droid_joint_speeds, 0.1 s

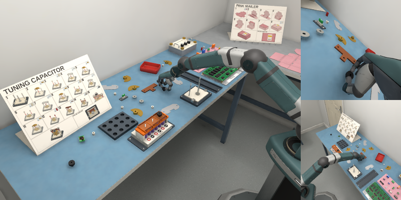R joints 63 53 67 23 0, 404 -646 10, 0 1 -100, 45 -89 0, 9, tips 18 29 107, 18 63 108, 7 43 70. Torso joints 564. Base. Camera 858 413 797, -26 -75 -60, -95 31 3

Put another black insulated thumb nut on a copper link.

[0.00, -0.05, 0.01, 0.04, 0.00, 1.00, 0.000, 0.000, 0.000, 0.000, 0.000, 0.000, 0.000, 0.001, -0.016, 0.000, 0.000, 0.000, 0.00]
